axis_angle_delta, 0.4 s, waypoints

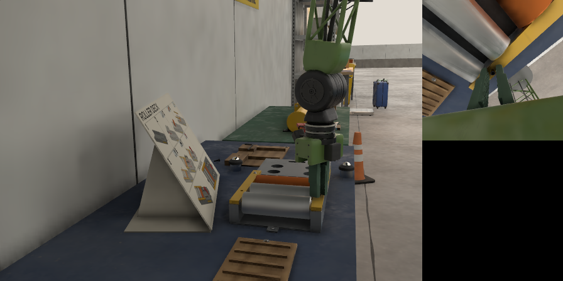R 620 88 55, 0 0 -100, -11 -99 0, 16. Base. Camera 130 893 384, 70 -68 -21, -70 -71 -3

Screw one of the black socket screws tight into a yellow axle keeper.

rotation: -0.07 0.11 0.99 0.1; gripper: 0.8
base: 0.0 0.0 0.0
